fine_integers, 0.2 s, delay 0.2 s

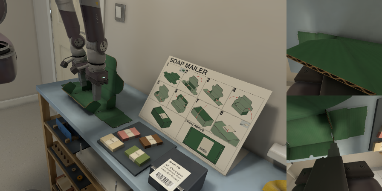R 418 -106 82, 1 0 -100, 0 -100 0, 0. L 480 118 48, 12 0 -99, -3 -100 0, 2. Base. Camera 0 -763 479, 66 62 -43, 72 -69 11
41796,-10627,8209,-31397,25,-126,0,47956,11786,4847,-31352,419,-1843,228,0,0,0

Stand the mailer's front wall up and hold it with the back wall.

43511,-10709,7346,-31413,40,-104,7,48008,11808,4777,-31344,398,-1876,376,-3,5,2
